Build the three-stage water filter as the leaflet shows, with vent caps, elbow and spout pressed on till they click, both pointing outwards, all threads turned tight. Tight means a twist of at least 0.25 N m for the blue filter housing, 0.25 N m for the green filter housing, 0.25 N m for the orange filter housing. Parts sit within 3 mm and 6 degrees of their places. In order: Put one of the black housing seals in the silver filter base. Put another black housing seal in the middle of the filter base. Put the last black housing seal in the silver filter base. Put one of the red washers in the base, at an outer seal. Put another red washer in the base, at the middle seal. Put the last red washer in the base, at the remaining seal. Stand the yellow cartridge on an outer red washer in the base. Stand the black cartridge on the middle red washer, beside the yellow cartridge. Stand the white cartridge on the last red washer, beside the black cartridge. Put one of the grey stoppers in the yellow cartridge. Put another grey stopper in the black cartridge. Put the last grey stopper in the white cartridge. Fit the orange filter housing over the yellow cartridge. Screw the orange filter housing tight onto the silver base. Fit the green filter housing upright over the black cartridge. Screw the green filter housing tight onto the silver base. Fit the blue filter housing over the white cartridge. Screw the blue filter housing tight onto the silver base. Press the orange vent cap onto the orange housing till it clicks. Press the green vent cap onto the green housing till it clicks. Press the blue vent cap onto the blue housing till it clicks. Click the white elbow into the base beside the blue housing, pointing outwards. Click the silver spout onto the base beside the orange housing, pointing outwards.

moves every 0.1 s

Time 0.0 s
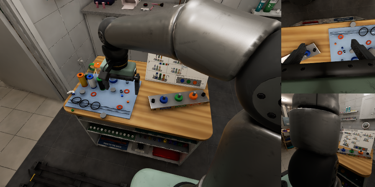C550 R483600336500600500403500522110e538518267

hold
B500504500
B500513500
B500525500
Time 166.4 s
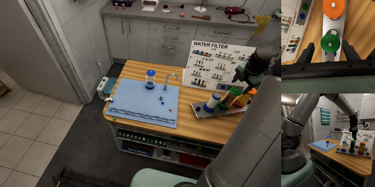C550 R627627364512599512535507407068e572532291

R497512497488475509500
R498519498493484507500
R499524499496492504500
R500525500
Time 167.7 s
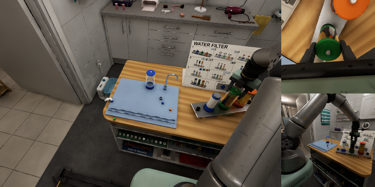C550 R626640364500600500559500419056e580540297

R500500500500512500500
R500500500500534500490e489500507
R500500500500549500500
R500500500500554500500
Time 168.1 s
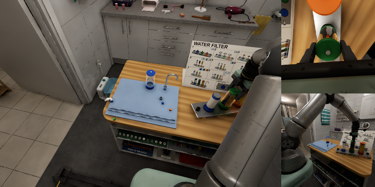C550 R626640363500600500507500400056e577540300

R500500500500554500500
R500500500500554500500
R500499500500554500500
R500499500500554500500e486504510
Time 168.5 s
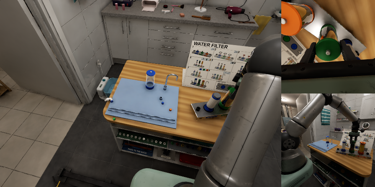C550 R626640363500600500431500428056e572541303

R500499500500554500500
R500499500500554500500
R500499500500554500500
R500499500500554500500
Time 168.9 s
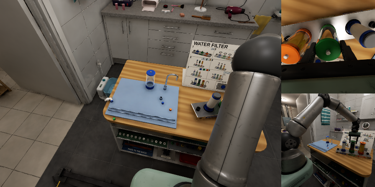C550 R626640363500600500400500503056e566543307

R501499500500554500500e486507512
R501499500500554500500
R501499500500554500500
R501499500500554500500
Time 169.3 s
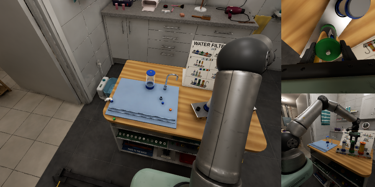C550 R626640363500600500435500576056e560546312

R501499500500554500500
R501499500500554500500
R501499500500554500500e487511512
R501499500500554500500
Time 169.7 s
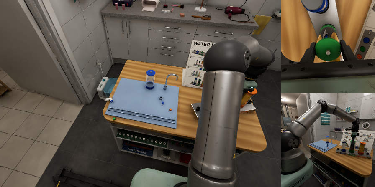C550 R626640363500600500513500599056e555550317

R501498500500554500500
R501498500500554500500
R501498500500554500500e489513511
R501498499500554500500
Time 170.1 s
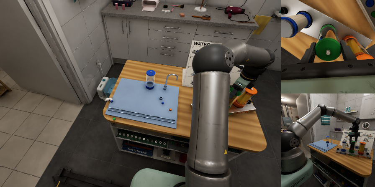C550 R626640364500600500583500556056e550555322

R501498499500554500500
R501498499500554500500
R501498499500554500500e492516510
R501498499500554500500
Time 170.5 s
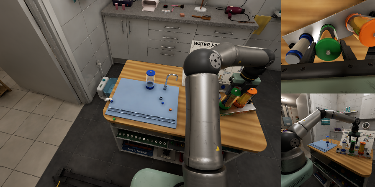C550 R626640363500600500597500476056e546561326

R501498499500554500500
R500498499500554500500
R500498499500542500500e496512507
R500498499500519500500
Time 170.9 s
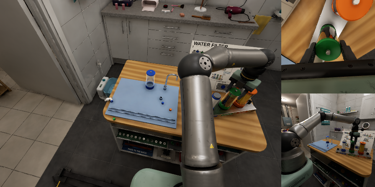C550 R626640363500600500560500420056e544567329

R500498499500504500500
hold
hold
R500498499500500500511
hold
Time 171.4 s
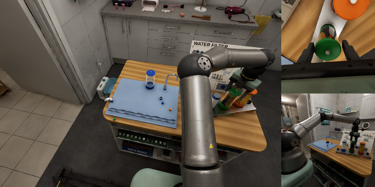C550 R627640363500600500559500420067e544568329

R500498500
hold
R500501500500488500500
R500501500500465500500
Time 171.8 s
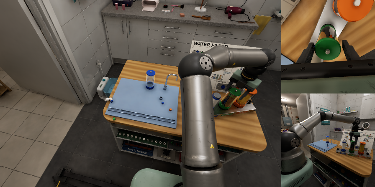C550 R627640363500600500571500430067e544567329

R500500500500451500500
R500500500500447500500e506488493
R500500500500446500500
R499500500500446500500
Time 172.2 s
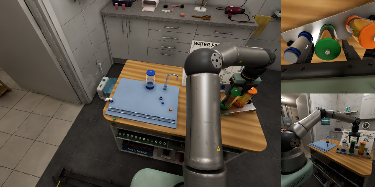C550 R626640364500600500600500504067e547561325

R500499499500446500500
R500500500500446500500e509488492
R500500501500446500500
R500500500500446500500
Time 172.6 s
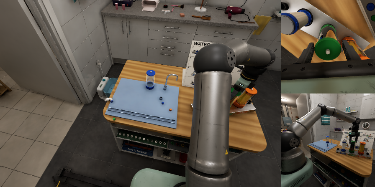C550 R627640364500600500563500577067e551555321

R500499499500446500500
R500499500500446500500e510490491
R500500500500446500500
R500500500500446500500
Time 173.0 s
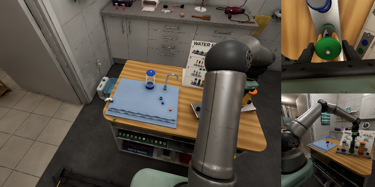C550 R626640363500600500485500599067e556550317

R500499500500446500500
R500500500500446500500
R500500500500446500500e510494491
R500500500500447500500
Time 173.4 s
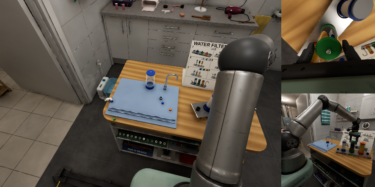C550 R627640363500600500416500555067e561545312

R500500500500446500500
R500499500500446500500
R500499500500446500500
R500500500500447500500
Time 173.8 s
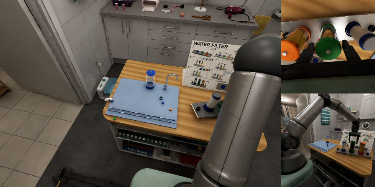C550 R626640363500600500403500475067e567543307

R500500500500447500500e510496492
R500500500500446500500
R500501500500446500500
R501500500500446500500
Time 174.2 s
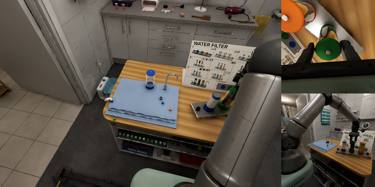C550 R627640363500600500454500411067e572541303

R500499500500446500500
R499500500500446500500e510498492
R500500500500446500500
R500500500500446500500
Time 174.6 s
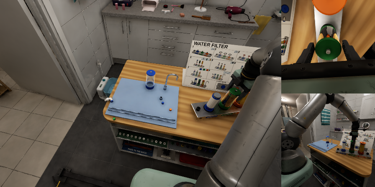C550 R627640364501600500535499406067e577540299

R500500500500459501500
R500500500500481501500
hold
hold
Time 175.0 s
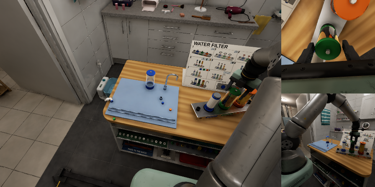C550 R627640364500600500560500420067e580540297

R500500500501501500481
hold
R500500500500500500500
hold
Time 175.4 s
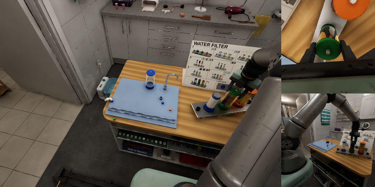C550 R626640364500600500559500419056e580540297

R500500499500504500500
R500500499500523500500
R500500500499544500500e487501510
R500500500499553500500
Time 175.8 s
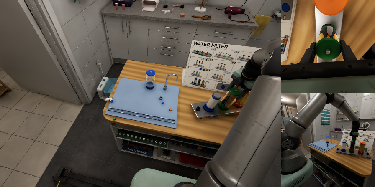C550 R627640364500600500518500402056e578540299

R500500500499554500500
R500500500499554500500
R500500500499554500500
R500500500500554500500
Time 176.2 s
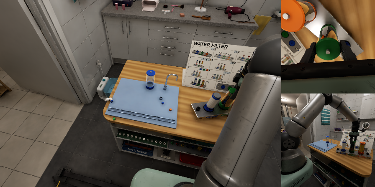C550 R627640363500600500438501421056e572541303

R500500500500554500500e486504511
R500500500500554500500
R500500500500554500500
R500500500500554501500
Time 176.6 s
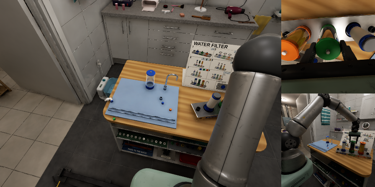C550 R626640363500600500400500493056e567542307

R500500501500554501500
R500499501500554501500e487508512
R501499501500554501500
R501499500500554500500
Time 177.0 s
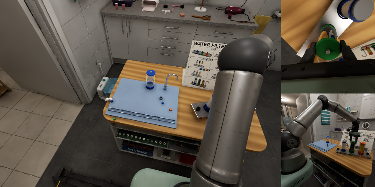C550 R626640363500600500428500569056e561545312

R501499500500554500500
R501499500500554500500
R501499500500554500500e488511512
R501499500500554500500
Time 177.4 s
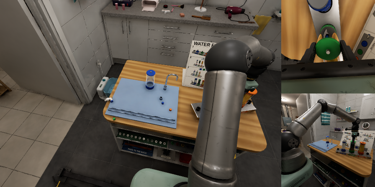C550 R626640363500600500503500600056e556549316

R501499500500554500500
R501499500500554500500
R501499500500554500500e489513511
R501499499500554500500
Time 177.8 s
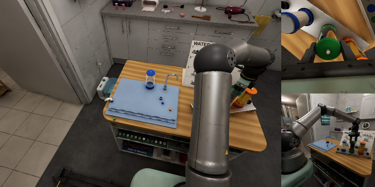C550 R626640364500600500576500564056e551555321

R501499499500554500500
R501499499500554500500e490515510
R501499499499554500500
R501498499499554500500
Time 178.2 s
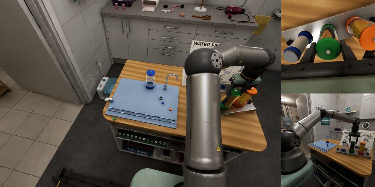C550 R626640364500600501599500486056e547561325

R501498499499554500500
R500498499499554500500e493515509
R500498499499550500500
R500498499499531500500
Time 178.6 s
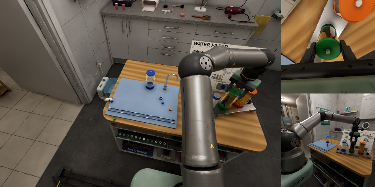C550 R626640364500600501562500422056e544567329

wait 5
R500496499
R500496498
hold
hold
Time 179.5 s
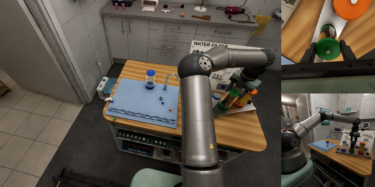C550 R626640363500600500560500420056e544567329

R500496498500500500511
hold
hold
R499501501499500500500
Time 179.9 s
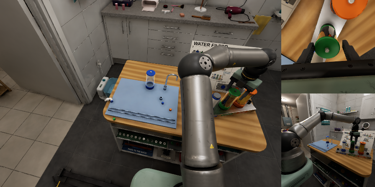C550 R626639363500600501560500420067e544567329

R500500500499494500500
R500500500500473500500e503496498
R500501500500455500500
R500500500500448500500
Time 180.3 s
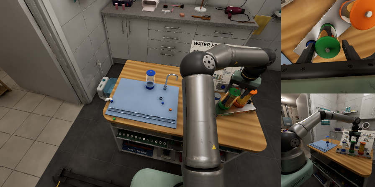C550 R626639363500600500590500457067e545565328

R500499500500447500500
R500500500500447500500e507487492
R500500500500447500500
R500500500500448500500
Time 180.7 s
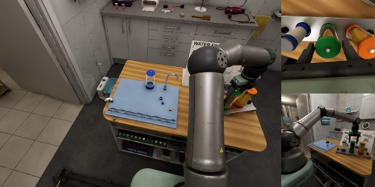C550 R627639363500600500593500537067e548558324

R500500500500448500500
R500500500500447500500e509490492
R500499500500447500500
R499499500500448500500
